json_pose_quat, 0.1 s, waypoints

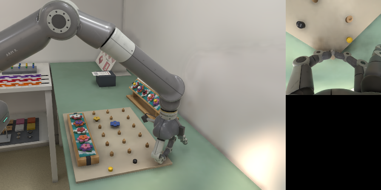R 730 34 21, 2 3 -100, 64 77 3, 7, tips 0 -17 159, 30 124 157, 0 13 161, -30 124 157. Base. Camera 512 -727 585, 14 92 -38, 99 -13 7
{"arm": {"position": [0.730, 0.034, 0.021], "rotation": [0.007, 0.341, 0.940, 0.016], "gripper": 0.007, "thumb": [0.000, -0.017, 0.159], "index": [0.030, 0.124, 0.157], "middle": [0.000, 0.013, 0.161], "ring": [-0.030, 0.124, 0.157]}, "base": [0.000, 0.000, 0.000]}

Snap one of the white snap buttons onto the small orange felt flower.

{"arm": {"position": [0.730, 0.034, 0.041], "rotation": [0.005, 0.340, 0.940, 0.018], "gripper": 0.000, "thumb": [0.000, -0.014, 0.156], "index": [0.030, 0.114, 0.165], "middle": [0.000, 0.006, 0.156], "ring": [-0.030, 0.115, 0.165]}, "base": [-0.001, 0.000, 0.000]}
